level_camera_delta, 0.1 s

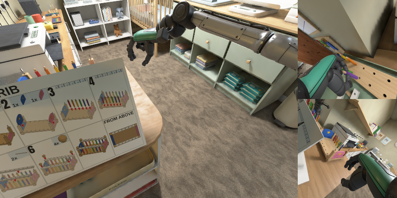R -49 264 474, -26 96 13, -85 -30 44, 34, tips 15 22 124, 24 71 125, 6 71 125, -10 40 66, -21 39 60. L -837 336 271, -1 100 0, 100 1 -9, 3, tips 18 -33 106, 19 -58 108, 7 -44 65, -10 -41 58, -22 -41 53. Base. Head 11 34. Camera 457, -3 71 70, 100 4 0

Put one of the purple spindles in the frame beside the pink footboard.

R500500500500500500499t500500500i500500500r500499500l500500500 L503443501500500500497t500499499i501503498m500500502r500500501l500501501
